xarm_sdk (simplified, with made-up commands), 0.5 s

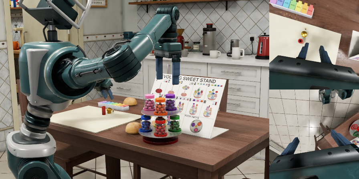R 339 -362 370, -1 0 -100, 0 100 0, 110. L 427 578 127, 44 26 -86, 51 -86 0, 38. Base. Camera -233 -1522 575, 36 92 -18, 93 -37 -2
right.set_servo_cartesian([338.7, -362.0, 370.4, 179.8, -0.5, -180.0])
right.set_gripper_position(850)
left.set_servo_cartesian([427.0, 577.6, 126.7, 179.9, -30.9, 30.8])
left.set_gripper_position(290)
base.move(0.0, 0.0, 0.0)

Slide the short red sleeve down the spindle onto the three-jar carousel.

right.set_servo_cartesian([338.8, -362.0, 370.3, 179.8, -0.5, -180.0])
left.set_servo_cartesian([415.7, 641.6, 99.2, 180.2, -33.4, 28.4])
base.move(0.1, -0.1, 0.0)
